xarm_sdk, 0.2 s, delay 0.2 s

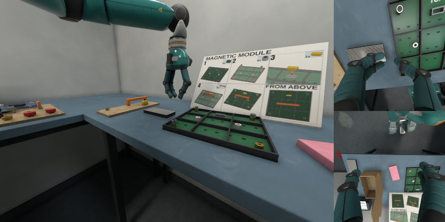R 290 -150 1085, 0 0 -100, 0 100 0, 126, tips 0 -75 146, 12 74 147, -12 74 147. L 543 244 890, 1 0 -100, -27 -96 0, 21, tips 0 19 146, 12 -19 146, -12 -19 146. Base. Head 33 16. Camera 172 50 941, 81 52 -27, 54 -84 0
right.set_servo_cartesian([289.9, -149.8, 1084.5, 179.9, 0.1, -180.0])
right.set_gripper_position(850)
right.move_thumb(0.0, -74.9, 145.6)
right.move_index(11.5, 73.6, 146.7)
right.move_middle(-11.5, 73.6, 146.7)
left.set_servo_cartesian([542.6, 244.3, 890.4, -180.0, -0.6, -15.6])
left.set_gripper_position(140)
left.move_thumb(0.0, 19.1, 145.6)
left.move_index(11.5, -18.8, 146.3)
left.move_middle(-11.5, -18.8, 146.4)
base.move(0.0, 0.0, 0.0)
head.move(32.6, 15.6)

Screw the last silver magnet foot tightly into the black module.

right.set_servo_cartesian([290.1, -149.9, 1084.6, 180.0, 0.1, -180.0])
left.set_servo_cartesian([503.3, 353.5, 900.4, -179.8, -0.3, 22.4])
left.set_gripper_position(141)
left.move_thumb(0.0, 19.4, 145.6)
left.move_index(11.5, -18.5, 146.3)
left.move_middle(-11.5, -19.2, 146.6)
base.move(0.0, 0.1, 0.0)
head.move(32.4, 15.6)
